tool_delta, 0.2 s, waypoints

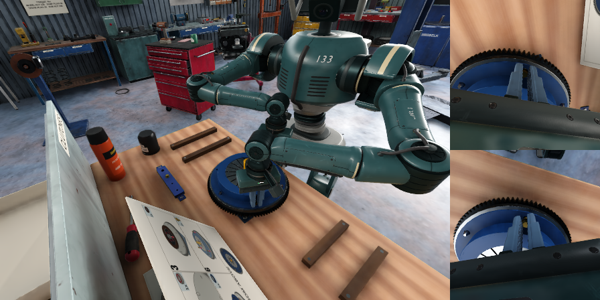R 152 492 597, 1 100 1, 90 0 -44, 10. L 68 502 397, -1 100 -1, -99 -1 -16, 10. Base. Camera 593, -3 60 80, 100 5 0

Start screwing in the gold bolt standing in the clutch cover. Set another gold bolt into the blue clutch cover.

R499500512500500500490 L499503500500500566491 B500501500
